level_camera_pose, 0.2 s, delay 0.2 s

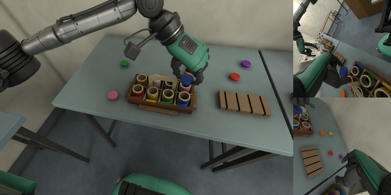R 418 239 267, 15 99 6, -36 0 93, 30, tips 15 16 124, 15 78 126, 7 44 74, -10 40 66, -21 39 59. L 107 291 272, 15 97 21, -82 0 57, 21, tips 15 -22 124, 15 -71 126, 6 -45 63, -10 -42 56, -22 -42 51. Base. Camera 428, -4 81 58, 100 5 0
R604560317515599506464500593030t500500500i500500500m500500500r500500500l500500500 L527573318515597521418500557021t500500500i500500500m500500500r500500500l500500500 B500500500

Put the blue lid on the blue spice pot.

L528587316517597520423501563005t501485497i502515497m500501500r500501501
